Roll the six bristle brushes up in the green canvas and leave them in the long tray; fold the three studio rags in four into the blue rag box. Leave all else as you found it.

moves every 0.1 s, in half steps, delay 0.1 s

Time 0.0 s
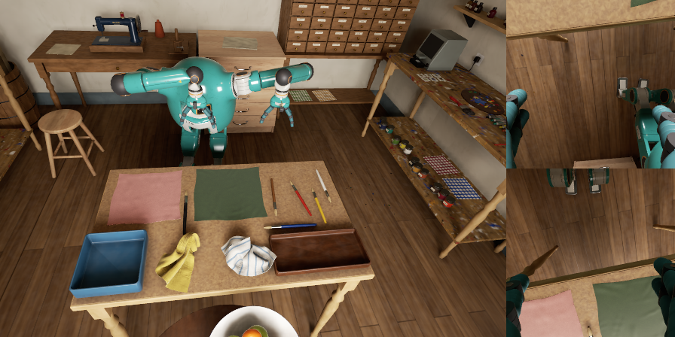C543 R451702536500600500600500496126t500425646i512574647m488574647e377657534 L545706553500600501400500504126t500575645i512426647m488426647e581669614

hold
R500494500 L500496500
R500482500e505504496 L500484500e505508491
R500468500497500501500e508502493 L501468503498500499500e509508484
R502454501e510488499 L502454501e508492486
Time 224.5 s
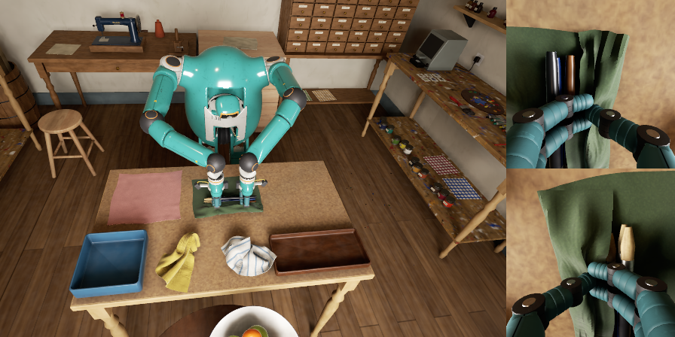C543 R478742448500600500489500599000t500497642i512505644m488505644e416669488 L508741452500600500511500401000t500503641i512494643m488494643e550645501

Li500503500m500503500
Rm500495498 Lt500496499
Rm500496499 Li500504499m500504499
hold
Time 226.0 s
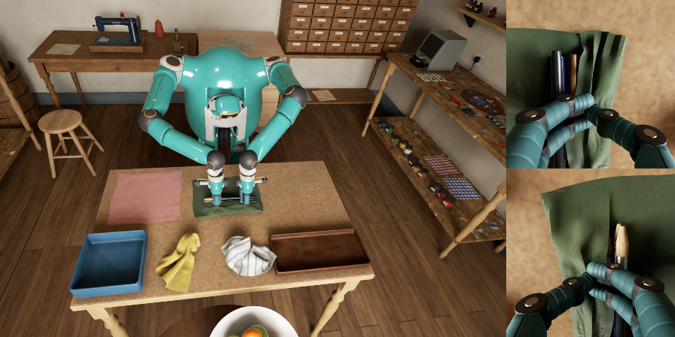C543 R478738449500600500489500599000t500498643i512505645m488505645e415667488 L508738452500600500511500401000t500502642i512495644m488495644e551642501

R500488508t500507497i500494497 L496488507
R499488512i500493497 L497488512m500505498
R499490512i500494497m500494497 L497490512
Rt500501500i500498500m500498500 Lt500498499i500503499m500503499
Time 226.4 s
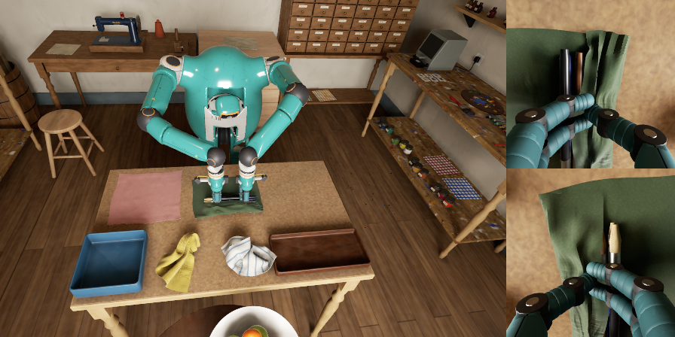C543 R478736451500600500489500599000t500498643i512504645m488504645e413666488 L507735454500600500511500401000t500502642i512495644m488495644e551639502

Rt500498501i500501500m500500501 Lt500504502i500498502m500498502
R500500500t500498501m500501501 L500500500i500498501
R501498504m500499500 L499498504i500499501
R499494510i500499500 L497494510t500501501
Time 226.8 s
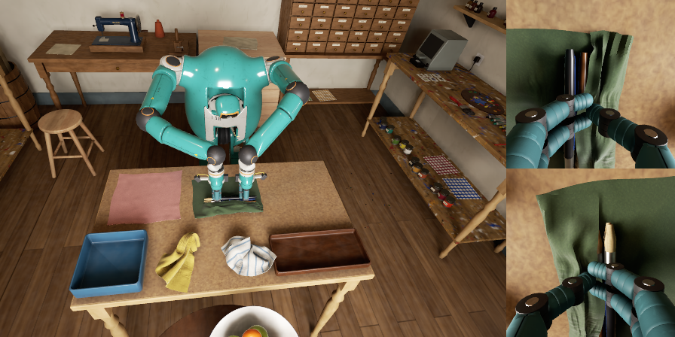C543 R478735452500600500489500599000t500496644i512506646m488506646e413666488 L507735455500600500511500401000t500505644i512494646m488494646e552639502

R499492512 L498492514t500495498i500504498m500504498
R499494512 L499494512t500490496i500508497m500508497
R500496508 L498496506t500490495m500508496
L499498502t500495497i500505498m500505498
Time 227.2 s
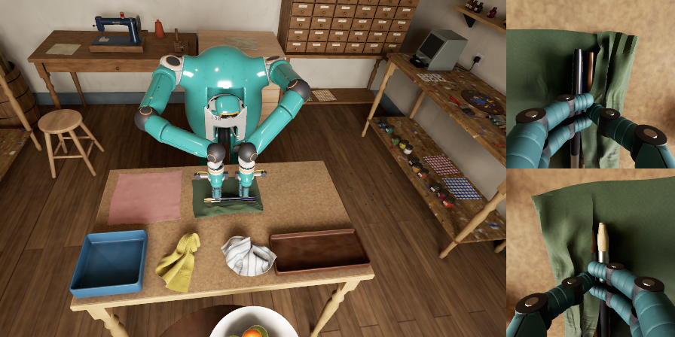C543 R478734454500600500489500599000t500496644i512505646m488505646e411665488 L507734457500600500512500401000t500503643i512495645m488495645e552637503

Lt500501501i500500501m500499501
hold
hold
R502500499 L501502498t500501500i500499500
R502502494t500498501i500501500m500501500 L504502495t500502500
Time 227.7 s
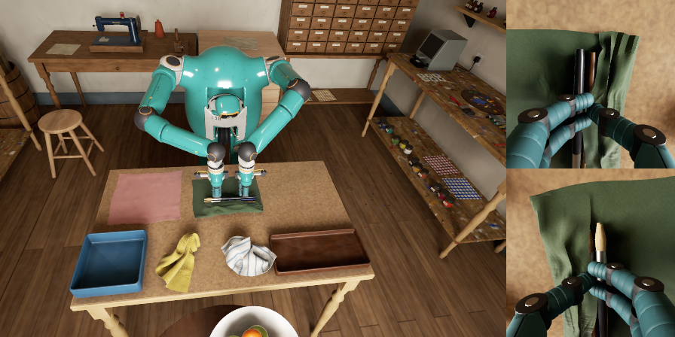C543 R478734454500600500489500599000t500496644i512505646m488505646e411665488 L507733457500600500511500401000t500505644i512495646m488494646e552636503

R502502492t500491501i500506500m500507500 L506502493t500508501i500494500m500494500
R503502490t500493502i500504501m500505501 L507502491t500506501i500496500m500496500
R503502490t500490501i500509501m500509501 L507504491t500509501i500491501m500491501
R501504488t500496500i500503500m500503500 L507504490t500504500i500497500m500497500
